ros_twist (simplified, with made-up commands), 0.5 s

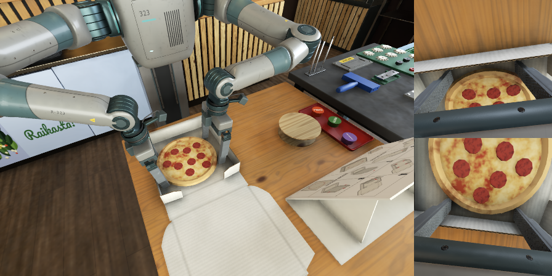R 508 -214 16, 1 13 -99, 100 -5 0, 128. L 516 -8 17, -1 -12 -99, 100 -4 -1, 128. Base. Camera 952 -224 571, -63 28 -72, 46 89 -6

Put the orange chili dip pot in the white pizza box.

right_twist: {linear: {x: 0.024, y: -0.017, z: 0.169}, angular: {x: 0.00, y: 0.03, z: -0.22}}
right_gripper: {position: 0.120}
left_twist: {linear: {x: 0.005, y: 0.053, z: 0.169}, angular: {x: 0.02, y: 0.01, z: 0.07}}
left_gripper: {position: 0.121}
cmd_vel: {linear: {x: 0.000, y: 0.000}, angular: {z: 0.000}}
